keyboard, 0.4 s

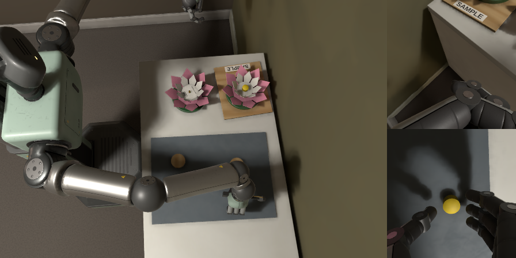R 159 1249 108, 0 100 -8, -6 -8 -99, 42, tips 0 -31 145, 23 29 147, 0 29 147, -23 29 147. L 44 1183 915, 53 76 -36, -68 13 -73, 0, tips 0 8 133, 23 39 43, 0 15 56, -23 40 39. Base. Camera 1291, 0 95 31, 100 0 0

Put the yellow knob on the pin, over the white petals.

R> f12
